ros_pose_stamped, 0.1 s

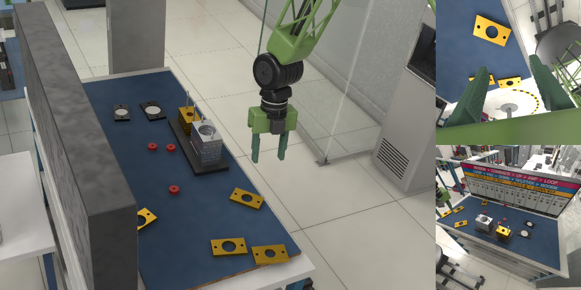R 684 -20 165, -12 10 -99, -66 -75 0, 60. Base. Camera 305 919 973, 39 -69 -62, -83 -55 9
pose: {position: {x: 0.6845, y: -0.0199, z: 0.1653}, orientation: {x: -0.933, y: 0.353, z: 0.072, w: 0.026}}
gripper: {position: 0.0595}
base: {forward: 0.0000, left: 0.0000, turn_left: 0.000}

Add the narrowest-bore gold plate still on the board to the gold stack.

pose: {position: {x: 0.6850, y: -0.0208, z: 0.1651}, orientation: {x: -0.933, y: 0.353, z: 0.073, w: 0.026}}
base: {forward: -0.0111, left: 0.0066, turn_left: -0.004}
